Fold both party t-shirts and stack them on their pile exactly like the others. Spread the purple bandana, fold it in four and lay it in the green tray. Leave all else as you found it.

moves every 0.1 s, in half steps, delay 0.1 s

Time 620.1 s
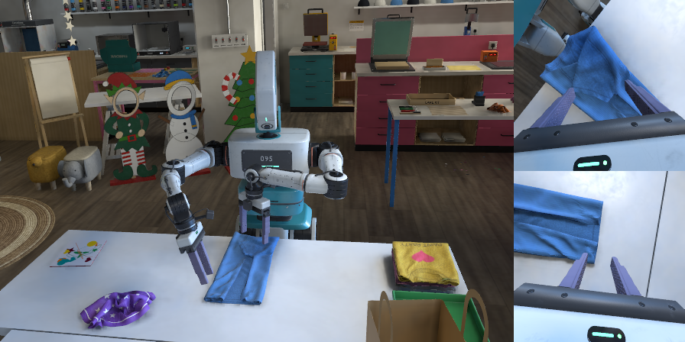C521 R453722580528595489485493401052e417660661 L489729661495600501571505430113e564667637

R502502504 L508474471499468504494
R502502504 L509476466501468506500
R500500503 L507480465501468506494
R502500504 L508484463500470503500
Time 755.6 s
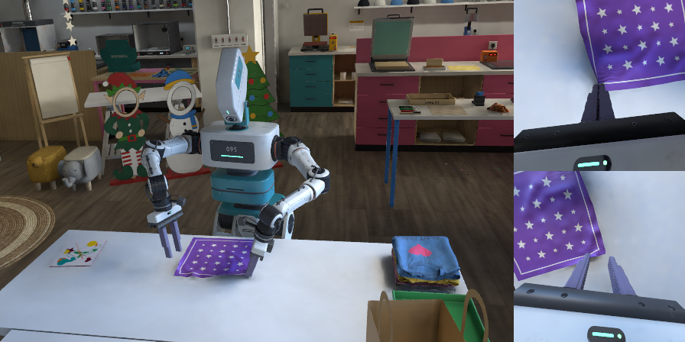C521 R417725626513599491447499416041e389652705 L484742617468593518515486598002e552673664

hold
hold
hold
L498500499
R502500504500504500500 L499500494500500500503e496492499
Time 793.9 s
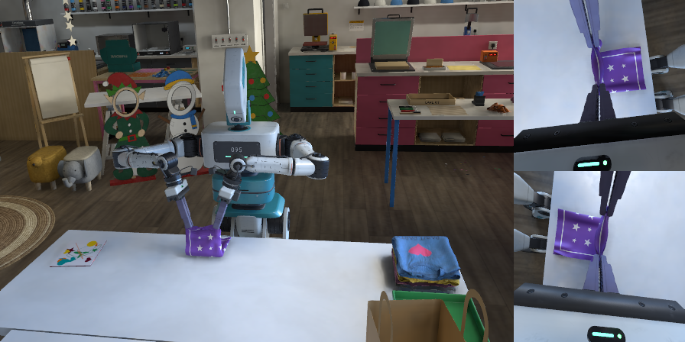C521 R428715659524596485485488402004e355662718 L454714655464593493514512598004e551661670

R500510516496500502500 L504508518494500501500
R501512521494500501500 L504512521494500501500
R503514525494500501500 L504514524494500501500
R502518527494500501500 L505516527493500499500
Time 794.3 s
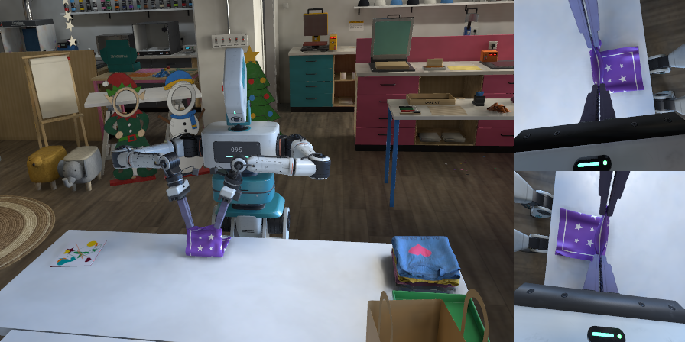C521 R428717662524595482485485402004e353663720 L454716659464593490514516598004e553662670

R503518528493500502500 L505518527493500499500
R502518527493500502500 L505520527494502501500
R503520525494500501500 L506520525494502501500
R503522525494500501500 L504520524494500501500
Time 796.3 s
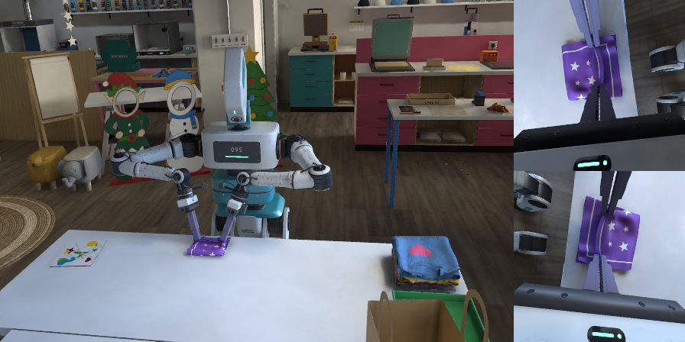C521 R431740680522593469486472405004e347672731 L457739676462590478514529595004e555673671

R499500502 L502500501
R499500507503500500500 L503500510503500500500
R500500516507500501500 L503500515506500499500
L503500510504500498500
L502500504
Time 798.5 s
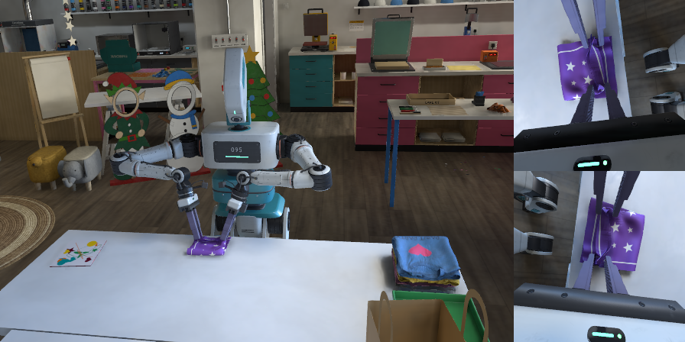C521 R431740684522594474486476404024e347672730 L457740679463591482515524596024e555673671

R505502529510500497500 L503502528508500499500
R505502532511500499500 L505502532511500499500
R505500532511500499500 L505502532511500499500
R505498529511500499497 L504500531511500499500
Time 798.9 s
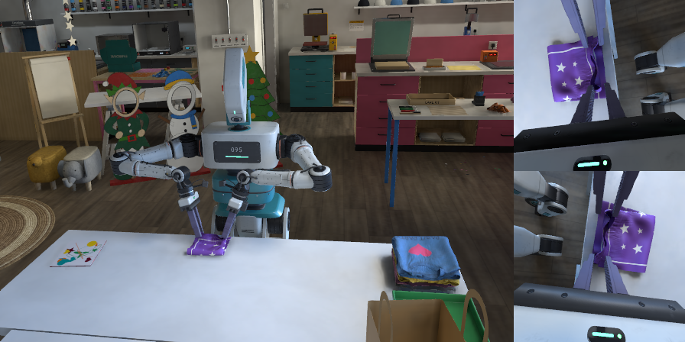C521 R432741690523595481485484402024e347672731 L458740685464593489515517597024e555674671

R502492520510500500496 L501490521510500497500
R501482508508500499500 L501480508508500499497
R500474500 L500474500506500499500
R500470497503500500500 L500472497
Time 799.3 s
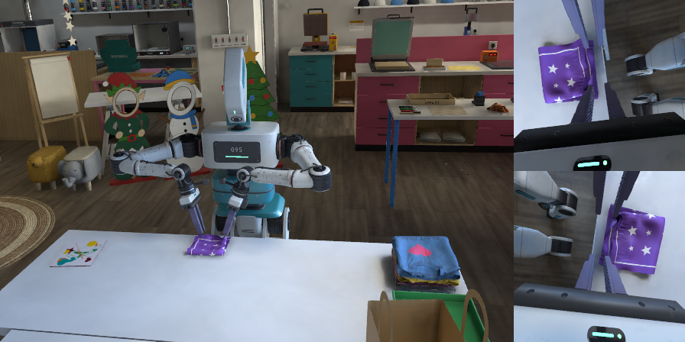C521 R433739694524596488485491401020e347671731 L459738690465594496515510598024e555673671

R499470494 L499470494503500500500
R499472494 L499470494
R499474494503500500500 L499474494
R501478493 L498478493
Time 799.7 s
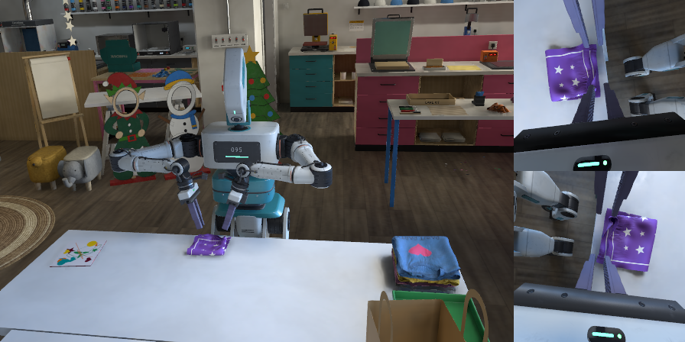C521 R433732693524596489485492401020e347669730 L459731689465594498515508599021e555670671

R499482492 L499484494501500498500
R498488496 L499488494
R498494499
hold
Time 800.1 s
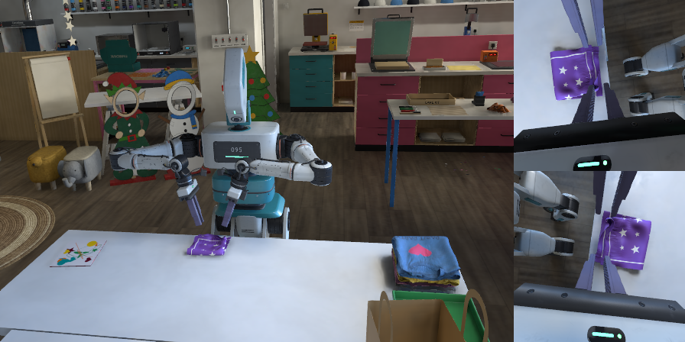C521 R432728692525596490485494401020e347667729 L459728688466594498515507599021e555668671

L500500500
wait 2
R501500498 L500500497
R501500496 L501500496 B498500500
R501500493 L499500494 B497500499
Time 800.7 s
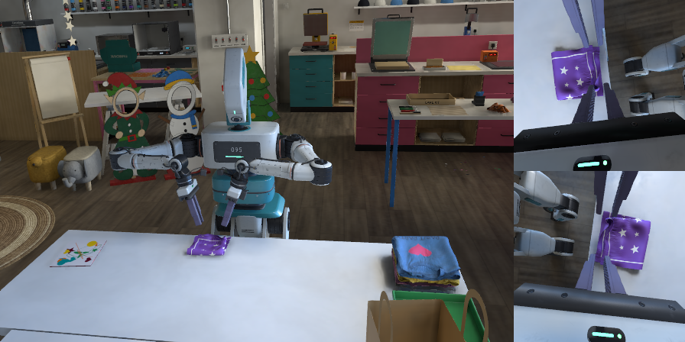C521 R432728692525596490485494401020e347667729 L459727687466594498515507599021e555668671

R499500492 L498500493 B496500499
R499500489e500490497 L499500489 B495500499
R498500486e501490496 L500500487 B493500499
R500500484e502502497 L500500484e503492500 B492500499
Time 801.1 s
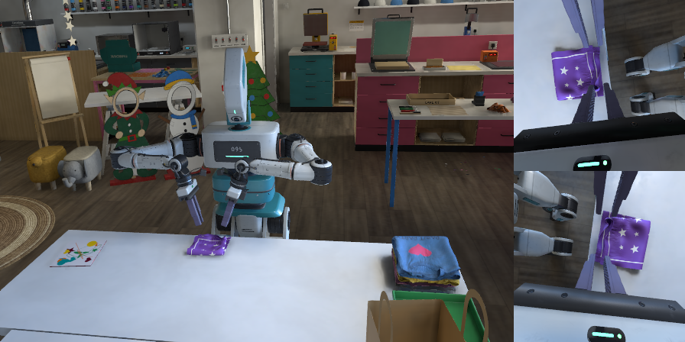C521 R432728692525596490485494401020e348666730 L458727687466594498515507599021e555668672

R498500483e502502494 L498500483 B491500499
R498500480 L498500480 B490500499
R497500478 L499500479 B489500498
R497500478 L498498476500498500500 B489500498
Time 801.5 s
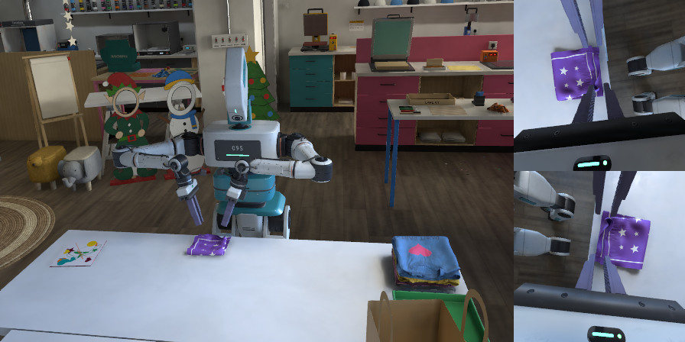C521 R432728692525596490485494401020e349666733 L458727688466594499516507599021e556667676

R497500475500498500500 L497500475 B488500498
R498500473 L498500473 B487500498
R499500472 L498500473 B486500498
R499500469 L498500470 B485500498
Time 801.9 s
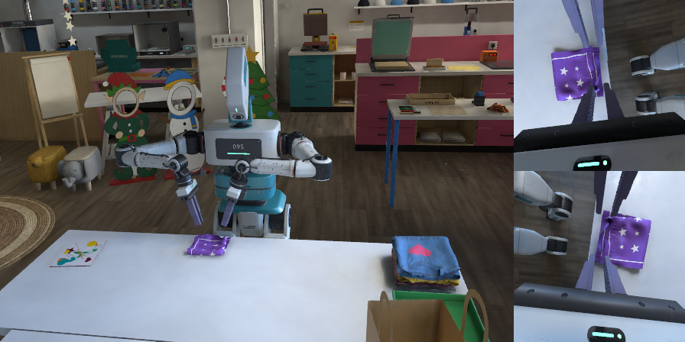C521 R432728692525596490485494401020e351666737 L458727688466594499515507599021e556667681

R497500468 L497500468500498500500 B485500497
R497498468 L497500468 B485500497
R497500468 L497500468 B484500498
R499500466500498500500 L499500469 B483500498
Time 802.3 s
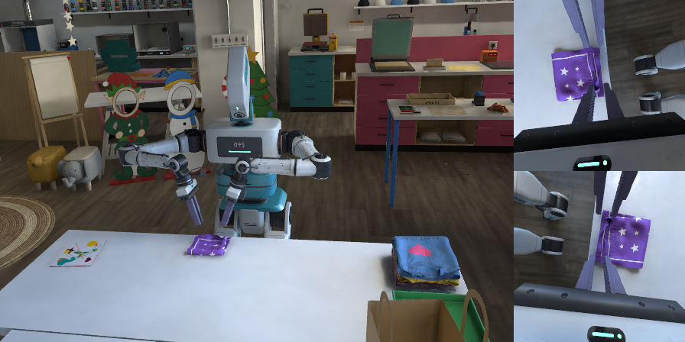C521 R432728692524596490484494401020e354667741 L458727687466594499516507599021e556668687

R499500466 L499500469499498502500 B483500497
R497500465 L497500465 B484500497
R497500465 L497500465 B484500497
R499500466 L499500466 B483500498
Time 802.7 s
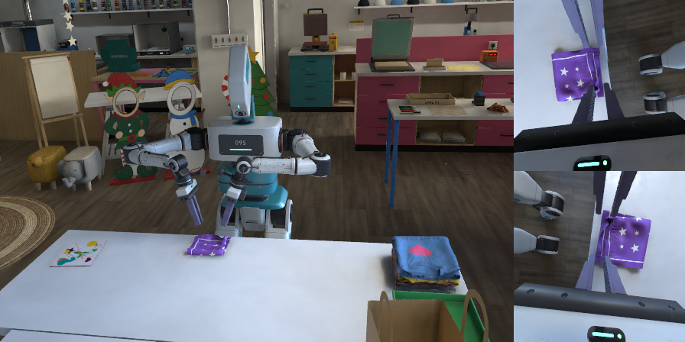C521 R432728692525596491484494401020e357667746 L458727687465594499516507599021e556668693

R497500468497498500500 L497500468500498500500 B483500498
R497500468 L497500468 B484500497
R496500466 L497500468 B484500497
R497500468500500500500e512490484 L499500469 B485500498
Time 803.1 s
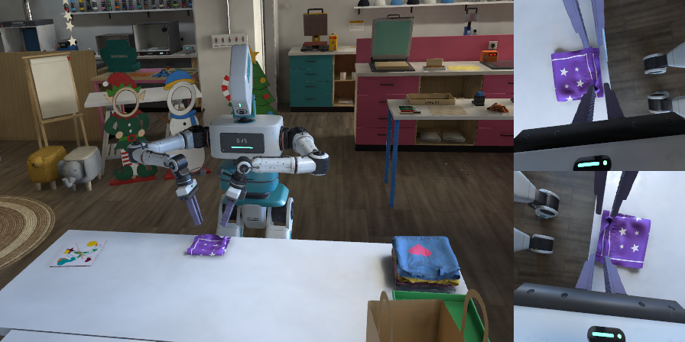C521 R432728692525596490484493401020e361667751 L458727688465594499516507599021e555669700

R499498469e512490484 L499500469 B485500498
R499498469500498500500 L498500470500498500500e496492499 B486500498
R498500470 L498500473 B486500498
R498500473 L498498473 B487500498
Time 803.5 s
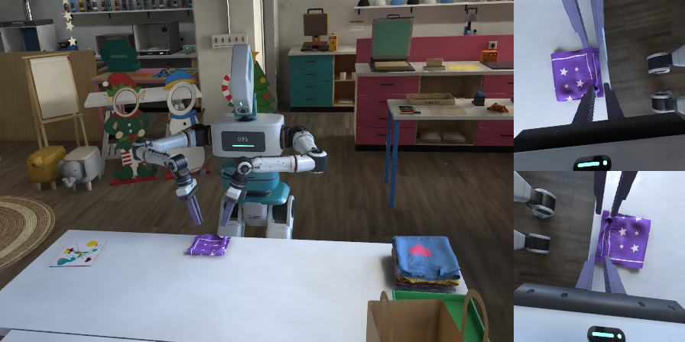C521 R432728692525596490485494401020e365666754 L458727688465594499516507599021e554668705

R498502476 L500502474 B488500498
R498500476 L498500476 B489500498
R499500479 L499500479 B489500498
R499500482 L499500482500498500500 B490500498
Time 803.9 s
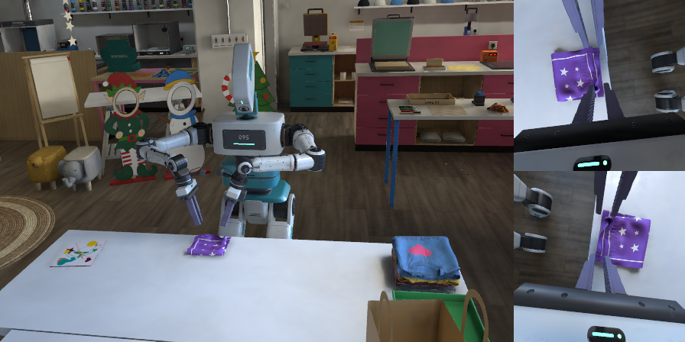C521 R431728692525596490484494401020e368666757 L458727687465594499516507598021e553668710

R499500482500498500500 L500500484 B492500499
R501500483 L500500484 B493500499
R501500486 L500500487 B494500499
R500500490 L500500490 B495500499
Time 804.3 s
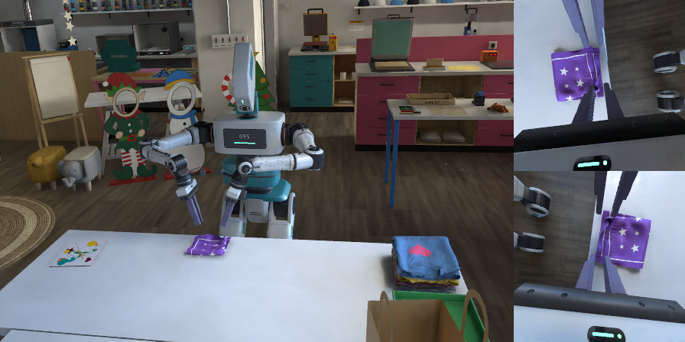C521 R432728692525596491485494401020e371666759 L458727688465594499516506599021e552668713

R499500492 L501500493 B496500499
R501502493 L501500496
L500500497498498499500 B499500500
R501500498
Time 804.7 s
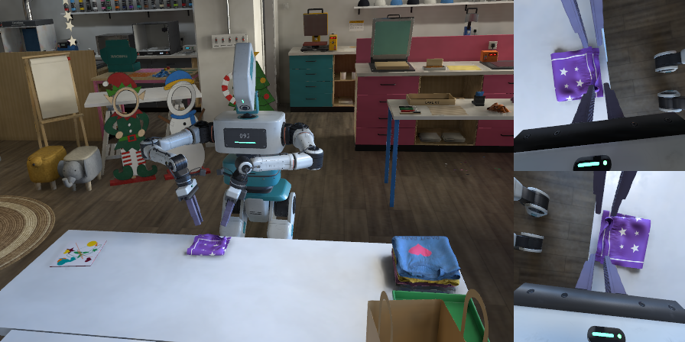C521 R432728692525596490485494401020e373666760 L458727688465594499516507599021e551668715

hold
hold
hold
R499500492501500498500 L499500492503500500497
R501500483502500497497 L498500483
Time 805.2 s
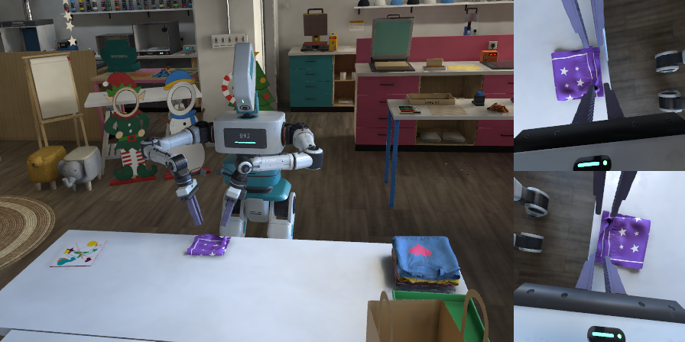C521 R432728692525596490485494401020e373666760 L458727688466594498515507599021e551668715

R501502473505500497500 L497504475506500499500
R499502466507500495500 L497504465507500501495
R498504458507500495500 L495506458510500500500
R497506455507500495500 L495508455508500499500
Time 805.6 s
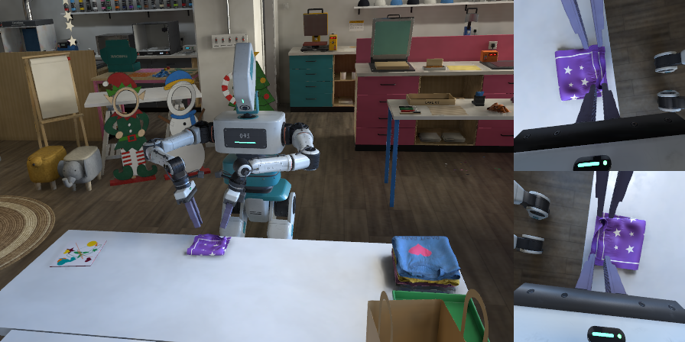C521 R432728686528596494485498401020e378667756 L457728682466594503515503599013e547669715

R495512455507500495496 L493514457508500499500
R495518458507500498500 L494520459508500499500
R494528465506500499500 L494528465506500499500
R496538476504500501500 L497536475503500500500
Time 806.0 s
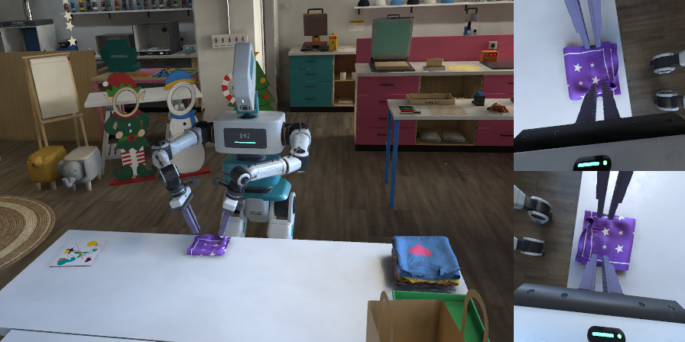C521 R431731676532595500485505401013e389669749 L456731673467594510516495599013e535670715

R497542485 L498540486501498498500
R498538493 L501538493
R500530497 L501530496
R498522499 L500522497
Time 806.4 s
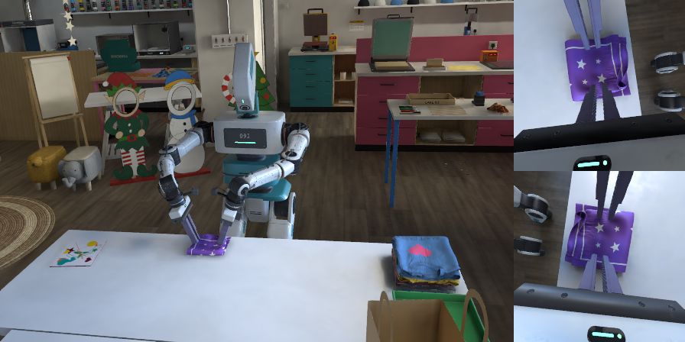C521 R430739673531595502485507401013e397672746 L455739669467594512515493599013e528674717

L500512500
hold
R500500500 L500500500
hold
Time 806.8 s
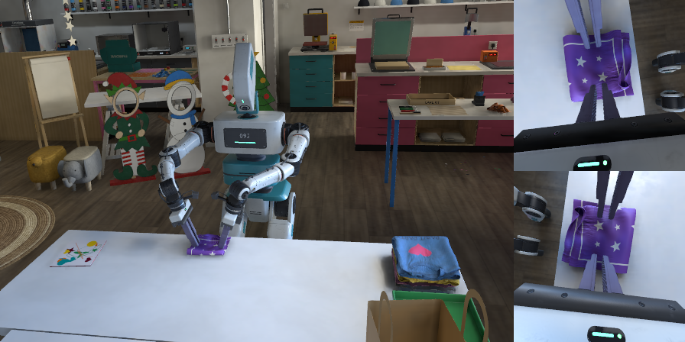C521 R430742673531595502485507401013e397674746 L455742669467594512515493599013e528676717

R500502500500500500523 L500500500500500500522
R499502504 L499502504
R501504508500500500534 L501504508500500500534
R501502511 L503502512
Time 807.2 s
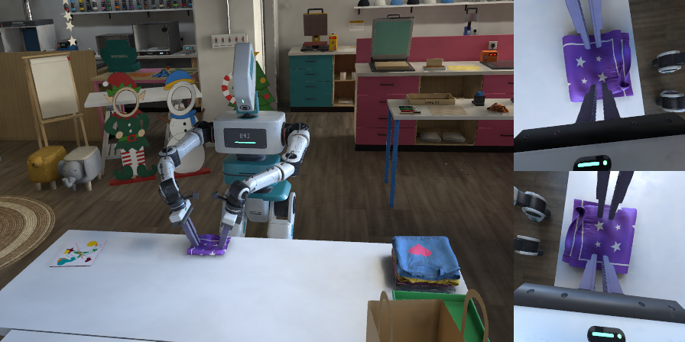C521 R430742673531595502485507401018e396674746 L455742670467594512515493599013e528676717

R503500515500500500530 L503500512500500500540
R502500514e479492507 L502500514502500501528
R502500514501500498513e482494506 L502500514502500501519e515496497
R502498514 L503498515
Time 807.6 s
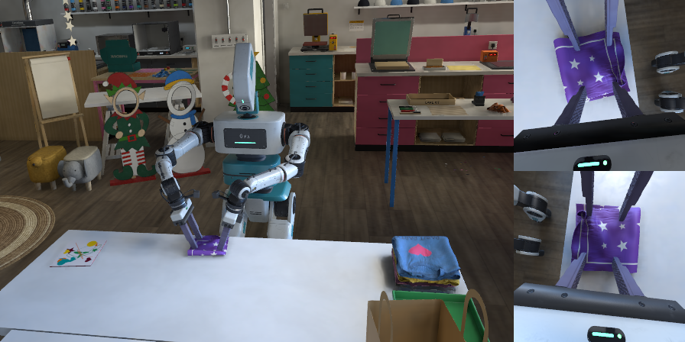C521 R431742676531595502485507401069e392674748 L456743673467594512515493599069e532677716

R502500514500500500512 L503498515500500500513
R502500514 L502500514
R503500515500500500513 L502500514500500500513
R503500515 L503500512
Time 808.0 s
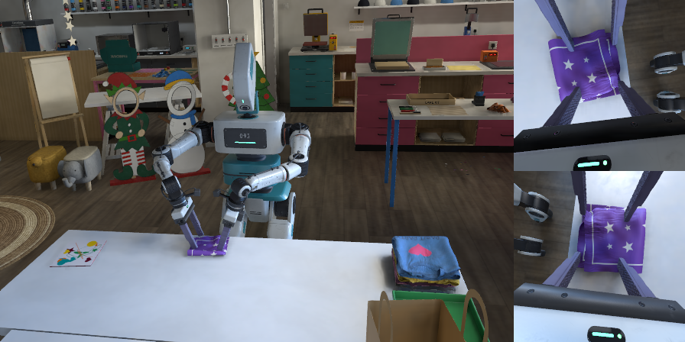C521 R431742680531595501485506401094e388674750 L456742676467594512515493599094e536676716

R502498514501500498512 L502500514501500498512
R502498514 L502500514
R502500514500500500513 L502498514500500500513
R503500512 L503498515
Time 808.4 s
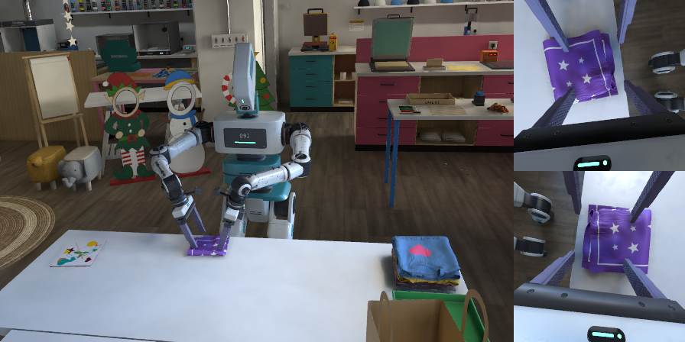C521 R432742683532595501485507401119e385674752 L457742679467594512515493599119e539676715

R502500514 L503500515
R502500514 L502500514
R502498514 L501498511
R501498508 L501498508
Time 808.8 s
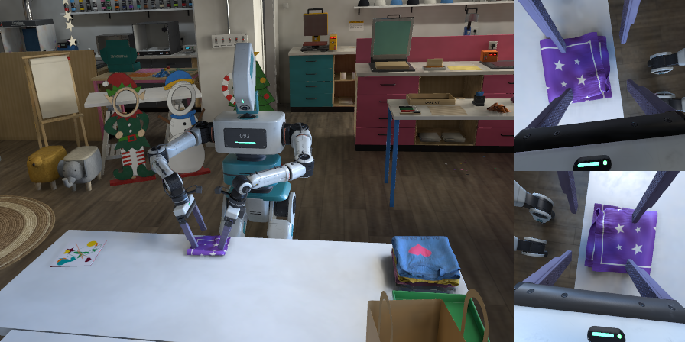C521 R432742686531595501485506401122e382674754 L457742682467594511515493599122e542677715

R500500503 L500500503
hold
hold
R502502504 L499502504
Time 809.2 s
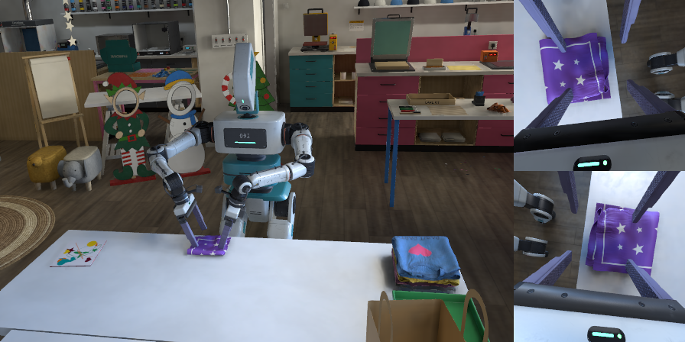C521 R432742686531595501485506401122e381674754 L458742683467594512515493599122e543677715

R501504508 L501502508
R501502511 L501502511
R502502514 L503502512
R502502514 L503502512
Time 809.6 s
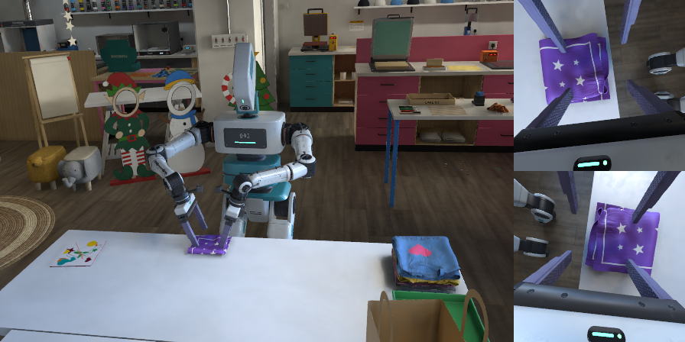C521 R433742688531595501485506401122e380675755 L458742684467594511515493599122e544677715

R500500513 L502500514
R503500512 L502500514
R503502512 L503500512
R503502512 L503500512
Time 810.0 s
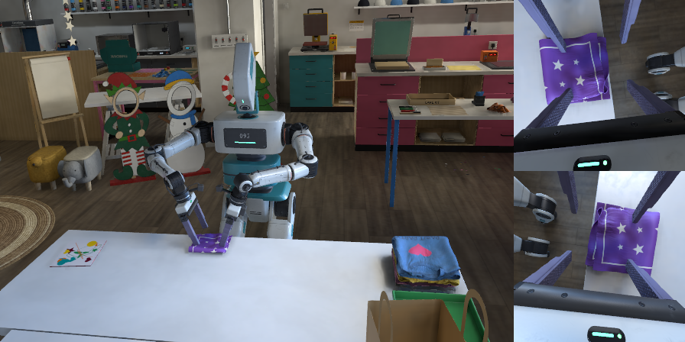C521 R433742691531595501485506401122e378675757 L458742687467594511515493599122e546677716

R500500513 L501500511
R502500514 L500500513
R502502514 L502502514
R503502512 L503502512e510494500
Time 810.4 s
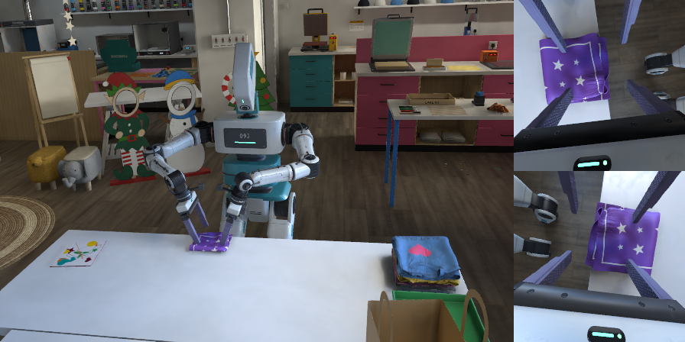C521 R433742694531595501485506401122e376675759 L459742690467594511515493599122e548677716

R503500512 L503500512
R500500513 L500500513
R500502513e493496505 L500500513
R502502514e495494503 L502500514
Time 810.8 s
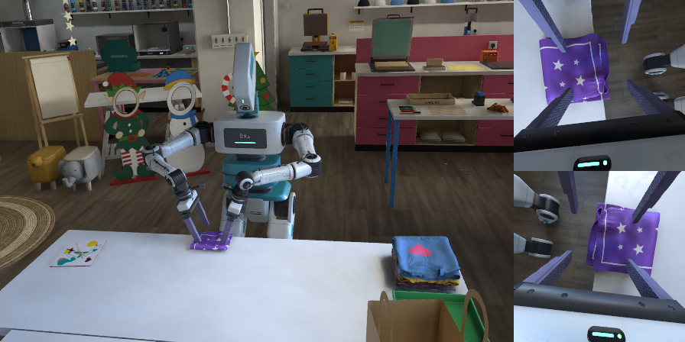C521 R434742697531595501485506401122e374675760 L459742693467594511515493599122e550677716

R503500512 L503500512
hold
hold
hold
hold
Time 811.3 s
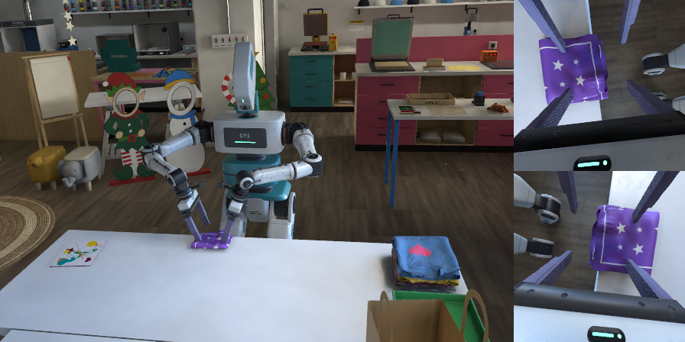C521 R434742699531595501485506401122e373674761 L459742695467594511515493599122e551676716

R500490503 L500490500
R500476503497500500500 L500476500497500500500
R499460502494500501500 L500460503493500502500
R499450502492500501494 L499452504489502501494
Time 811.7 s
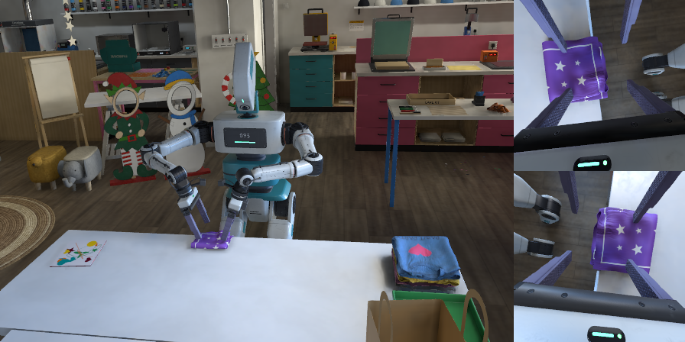C521 R434739699531595500485505401122e372673762 L460738695467594510515495599122e551675716

R502456504483500502500 L500456503482500501500
R501470506473500505486 L501468506475500503486
R501480508469500504500 L501480508471500505500
R501484508469500504482 L503486510469500504482
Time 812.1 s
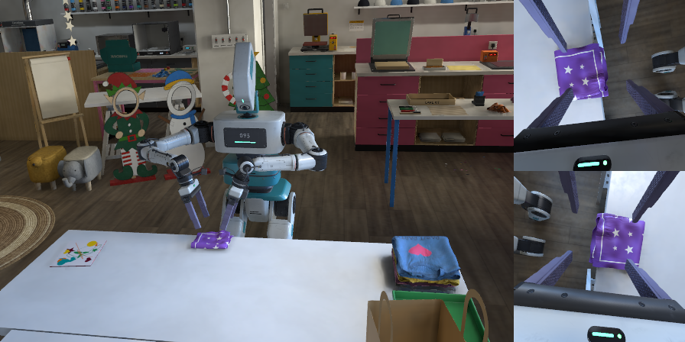C521 R434730700528595485485489402109e367670766 L460730696465594495515511598109e556670716

R503488510469500504500e472490536 L501488511469500504500
R503492512469500504492 L501490511471500505492
R502492514469500504500 L503492512469500504500e515488504
R502494514471500505494 L502494514468502505494
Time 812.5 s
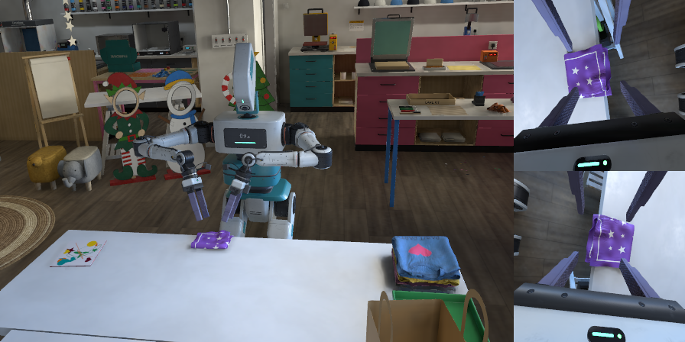C521 R435728702525589462485465408094e360668775 L460727698462588473514535593094e561668717

R500496513471500505500 L500496513468502505500
R501498511469500504496 L503500512469500504496
R503506512468498505500 L502506514469500504500
R502514514468498505495 L502514514469500504495
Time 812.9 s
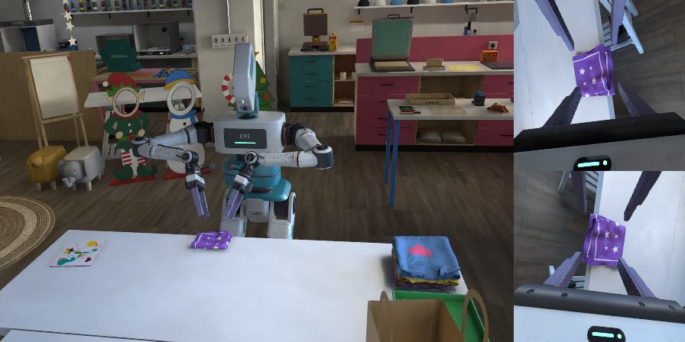C521 R435727705522578442487443419084e356671783 L461727702458577452513557581084e562669717

R502520514469500504500 L502520514469500504500
R500524516469500504496 L502522514468500505496
R503526512468500505500 L502526514468500505500
R503526510468500505496 L501528511469500504495
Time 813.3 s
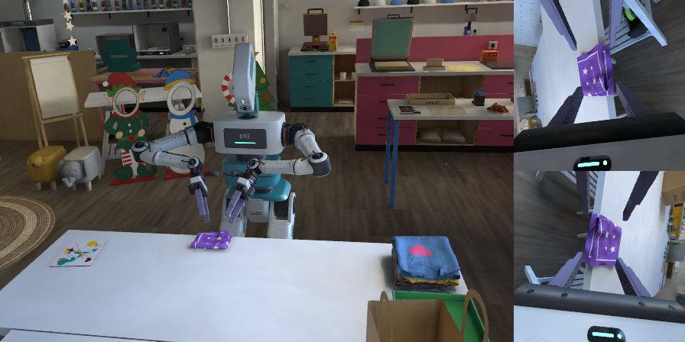C521 R436732709520563425490425434075e354679789 L461731705455562435510575565075e559676717

R501526506466500504500 L499528507469500504500e471542505
R499526502466500504500 L499526502468500505500
R498526499466500504500 L498526499468500505500
R500526497468500505496 L501528498468500505497
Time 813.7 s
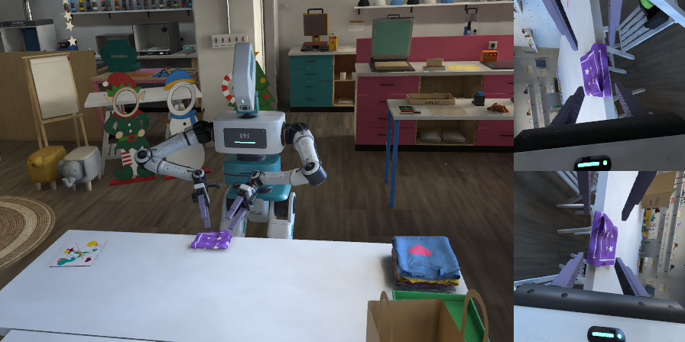C521 R436738710518544412493411455071e355690795 L461738706453543423507589545070e554686718

R501524498471500505500 L500526500469500504500
R501522498473500505500e513534505 L498522499475500503500
R500518497479500504500 L498518499480500502500e494540518
R498512499485500503500 L501514498486500502500e504536518
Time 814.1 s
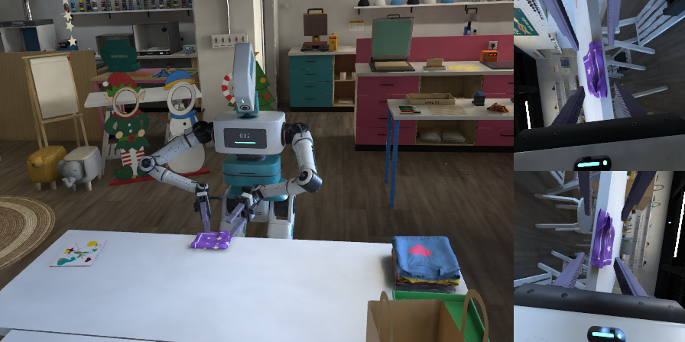C521 R436744710516525405496403474067e359700799 L461743706452524416504597525067e549696721

R500506500492500501500 L501508498e504518511
L500502500497500500500
R500500500
L500500500
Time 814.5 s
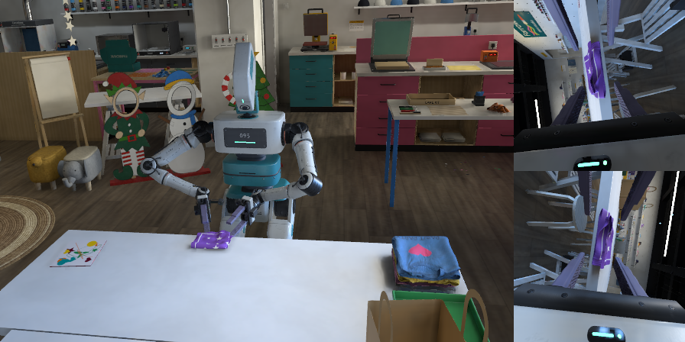C521 R436745710516520403497402480067e360702799 L461745706452519414503598520067e549701724

hold
hold
R497500488 L495502486
R494502472 L493504474
R494504465 L493504467
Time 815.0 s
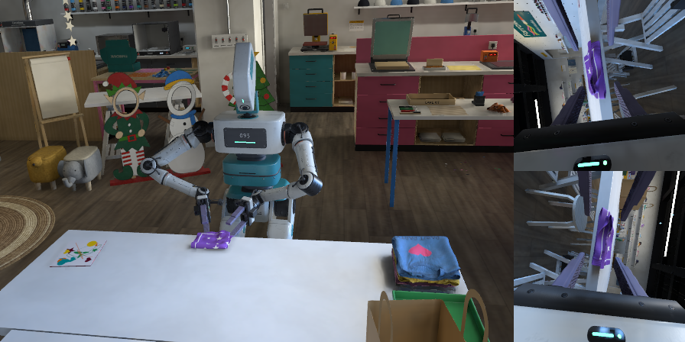C521 R435745708516520403497402479067e360702798 L460745704452519414503598520067e550701724

R496500466 L494500465
R496498469 L495500468
R495500473 L497500472e501486493
R496500479 L498500480
